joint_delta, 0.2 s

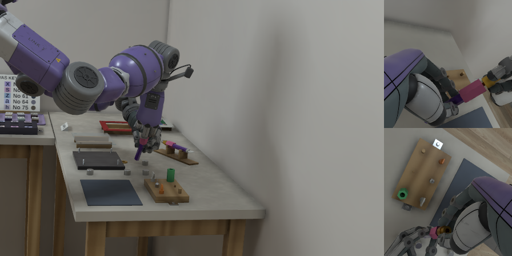R joints 65 13 -48 79 60 -105 144, 483 13 168, -5 75 -66, -18 -66 -73, 9, tips 15 33 124, 24 57 125, 7 58 126, -10 43 56. L joints 40 31 -34 78 91 -55 19, 478 61 109, -34 -82 -45, -93 23 28, 7, tips 16 -35 123, 25 -57 126, 7 -57 125, -10 -42 56. Torso joints 513. Base. Camera 217 -1682 528, 22 96 -20, 97 -21 8

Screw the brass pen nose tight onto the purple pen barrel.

R512499486482529497562491t501511497i499495498m500494497r500500500 L499500500501501501499493t508456472i493526487m497524485r500500500 B500500500
